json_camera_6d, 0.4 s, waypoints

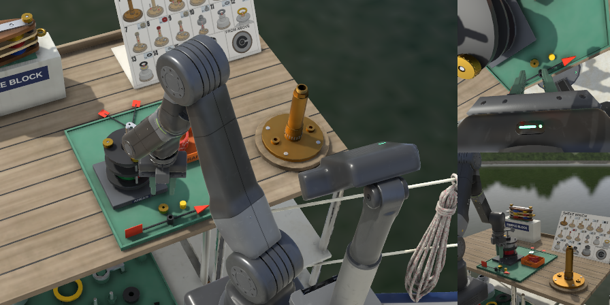R -162 89 1867, -7 65 76, 100 3 7, 33. Base. Camera 1580, 6 -65 -76
{"arm": {"position": [-0.162, 0.089, 1.867], "rotation": [-0.024, -0.761, 0.648, 0.997, 0.027, 0.068], "gripper": 0.033}, "base": [0.000, 0.000, 0.000]}

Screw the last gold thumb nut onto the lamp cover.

{"arm": {"position": [-0.162, 0.118, 1.900], "rotation": [-0.444, -0.698, 0.562, 0.893, -0.298, 0.336], "gripper": 0.033}, "base": [0.000, 0.000, 0.000]}
